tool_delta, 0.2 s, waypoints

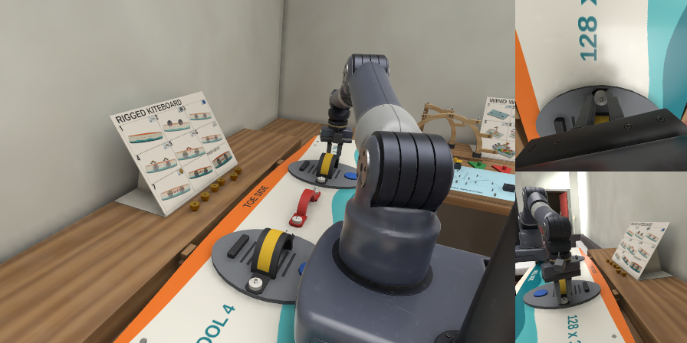R 298 439 1093, 0 100 0, 99 0 -11, 23. Base. Camera 477, 1 42 91, 100 -3 0

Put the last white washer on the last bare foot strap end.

R500500500500500500515
